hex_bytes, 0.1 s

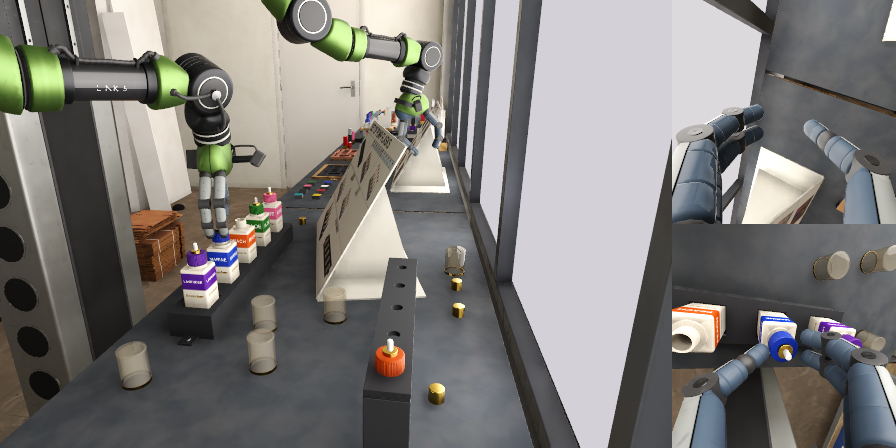R -204 245 734, 2 97 -25, 7 -25 -96, 31, tips 0 -23 145, 12 25 146, -12 24 146. L 238 197 1247, 34 94 -7, -94 34 1, 40, tips 0 29 146, 12 -28 147, -12 -28 147. Base. Camera 377, -1 32 95, 100 2 0

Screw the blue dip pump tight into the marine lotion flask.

7F67FE8007FB8B654EBDB8007F0801800800800800800800800800800800800800AE5800800800800800800800800800800800800
